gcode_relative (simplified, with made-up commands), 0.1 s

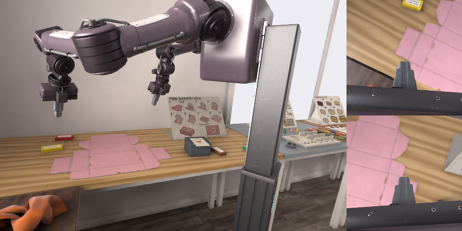R 477 -68 1069, 41 -10 -91, -23 -97 0, 0. L 567 396 1068, 41 -10 -91, -23 -97 0, 0. Base. Camera -202 769 1261, 53 -81 -23, -83 -56 6

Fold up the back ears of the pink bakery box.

T1 G91 G1 X0.0 Y-0.1 Z-9.2 A0.0 B0.0 C0.0 S0.3
T2 G91 G1 X0.1 Y-0.1 Z-9.4
